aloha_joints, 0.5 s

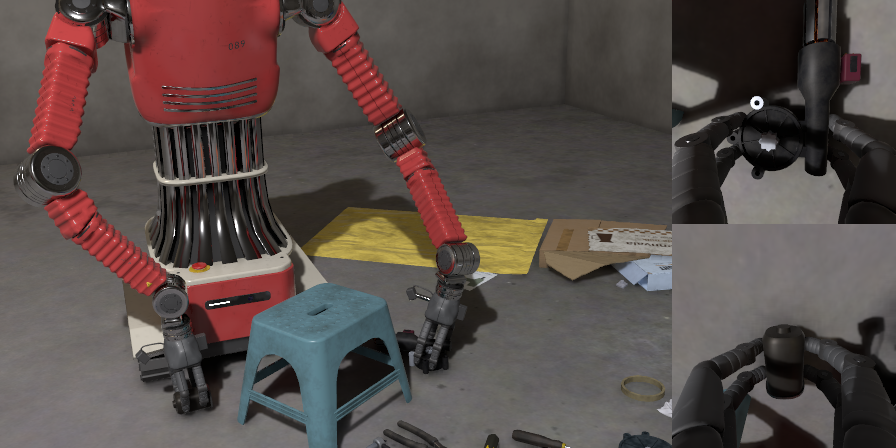R joints 72 21 -119 71 43 -37 -101, 394 -135 29, -1 7 -100, -99 -10 0, 38, tips 18 -26 146, 18 27 146, -18 27 146, -18 -26 146. L joints 33 32 -24 51 57 -57 -53, 391 411 26, -12 -22 -97, -78 63 -5, 87, tips 19 54 147, 18 -49 147, -18 -50 146, -18 49 147. Torso joints 35. Camera 1903 -240 899, -91 26 -32, 29 96 -4
[0.581, 0.563, -0.411, 0.898, 0.989, -1.003, -0.924, 0.69, 0.019, 0.054, 0.147, 0.018, -0.049, 0.147, -0.018, -0.050, 0.146, -0.018, 0.049, 0.147, 1.253, 0.373, -2.081, 1.243, 0.751, -0.639, -1.757, 0.30, 0.018, -0.026, 0.146, 0.018, 0.027, 0.146, -0.018, 0.027, 0.146, -0.018, -0.026, 0.146, 0.035]

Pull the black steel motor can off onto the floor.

[0.592, 0.555, -0.414, 0.875, 0.988, -1.001, -0.933, 0.70, 0.019, 0.055, 0.147, 0.018, -0.050, 0.147, -0.018, -0.050, 0.147, -0.018, 0.050, 0.148, 1.250, 0.369, -2.081, 1.235, 0.753, -0.635, -1.759, 0.30, 0.018, -0.027, 0.146, 0.018, 0.028, 0.146, -0.018, 0.028, 0.147, -0.018, -0.027, 0.146, 0.035]
